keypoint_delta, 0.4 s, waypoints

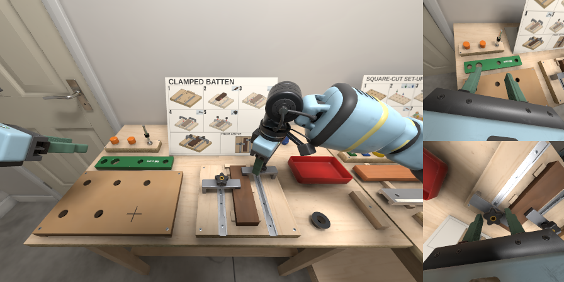R 153 338 286, -1 100 1, -65 0 -76, 49. L -346 234 262, 26 70 66, 93 0 -37, 52. Base. Head 0 40. Camera 422, 0 64 77, 100 0 0

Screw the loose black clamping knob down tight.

R500500500470500464530500536 L500500500 B500500500 E500500
